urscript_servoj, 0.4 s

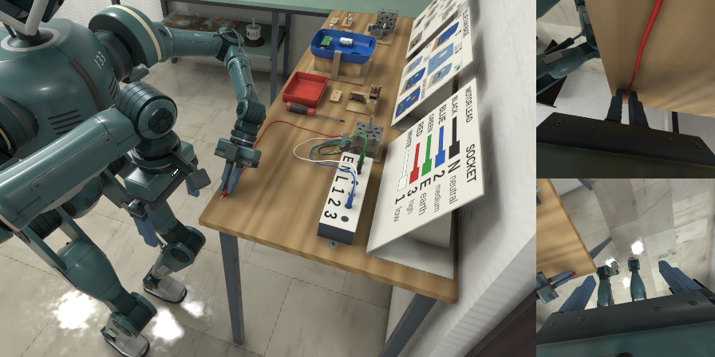R joints 107 37 -86 106 -73 100 -109, 412 -128 242, 0 0 -100, 0 -100 0, 110. L joints 43 66 -65 121 96 -53 128, 345 143 18, -2 -66 -75, 100 -3 1, 12. Torso joints 344. Base. Camera 725 -427 730, -29 64 -71, 90 43 1
servoj([1.8602, 0.6496, -1.5000, 1.8563, -1.2766, 1.7378, -1.9015]) # right
rq_move(0) # right
servoj([0.7422, 1.1505, -1.1313, 2.1099, 1.6801, -0.9275, 2.2302]) # left
rq_move(228) # left
set_torso([0.344])
set_base([0.000, 0.000, 0.0000])

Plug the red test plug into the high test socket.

servoj([0.9851, 1.0020, -1.1281, 2.1010, 1.5215, -1.2545, 2.3689]) # left
rq_move(255) # left
set_base([0.000, 0.000, -0.0001])
